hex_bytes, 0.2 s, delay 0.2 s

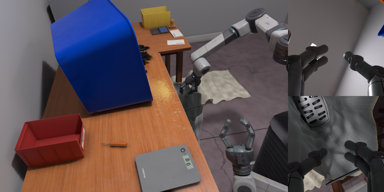R 202 903 1092, -32 93 20, -93 -34 10, 30, tips 0 -24 146, 12 23 147, -12 23 147. L 276 585 520, -9 -81 58, -92 30 26, 28, tips 0 23 145, 12 -22 146, -12 -22 146. Camera 1512, -5 64 77, 100 8 0

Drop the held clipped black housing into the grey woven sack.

7FE7FF68F800800800C2E800800800800800800800800800801800800800800800C87800800800800800800800800800
